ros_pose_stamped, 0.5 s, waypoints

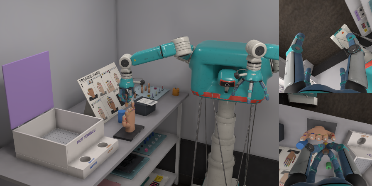R 419 -480 211, 0 0 -100, 77 -64 0, 11, tips 0 -11 122, 12 0 123, 0 14 122, -13 0 122. L 489 147 350, 0 0 -100, 0 -100 0, 126, tips 0 73 123, 73 0 123, 0 -73 123, -73 0 123. Base. Camera 2021 205 921, -87 -33 -36, -36 93 0
right_pose: {position: {x: 0.4185, y: -0.4804, z: 0.2111}, orientation: {x: -0.905, y: -0.426, z: -0.002, w: 0.001}}
right_gripper: {position: 0.0115}
right_thumb: {thumb_x: 0.0000, thumb_y: -0.0111, thumb_z: 0.1225}
right_index: {index_x: 0.0118, index_y: 0.0000, index_z: 0.1228}
right_middle: {middle_x: 0.0000, middle_y: 0.0137, middle_z: 0.1223}
right_ring: {ring_x: -0.0132, ring_y: 0.0000, ring_z: 0.1222}
left_pose: {position: {x: 0.4887, y: 0.1469, z: 0.3500}, orientation: {x: 1.000, y: 0.000, z: -0.001, w: 0.000}}
left_gripper: {position: 0.1261}
left_thumb: {thumb_x: 0.0000, thumb_y: 0.0727, thumb_z: 0.1231}
left_index: {index_x: 0.0728, index_y: 0.0000, index_z: 0.1231}
left_middle: {middle_x: 0.0000, middle_y: -0.0728, middle_z: 0.1231}
left_ring: {ring_x: -0.0728, ring_y: 0.0000, ring_z: 0.1231}
base: {forward: 0.0000, left: 0.0000, turn_left: 0.000}

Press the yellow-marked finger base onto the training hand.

right_pose: {position: {x: 0.4184, y: -0.4807, z: 0.2034}, orientation: {x: -0.905, y: -0.426, z: -0.003, w: 0.000}}
right_gripper: {position: 0.0000}
right_thumb: {thumb_x: 0.0000, thumb_y: 0.0045, thumb_z: 0.1127}
right_index: {index_x: -0.0114, index_y: 0.0000, index_z: 0.1075}
right_middle: {middle_x: 0.0000, middle_y: -0.0083, middle_z: 0.1081}
right_ring: {ring_x: 0.0088, ring_y: 0.0000, ring_z: 0.1080}
left_pose: {position: {x: 0.4885, y: 0.1472, z: 0.3497}, orientation: {x: 1.000, y: 0.000, z: 0.000, w: 0.000}}
base: {forward: 0.0001, left: 0.0000, turn_left: 0.000}
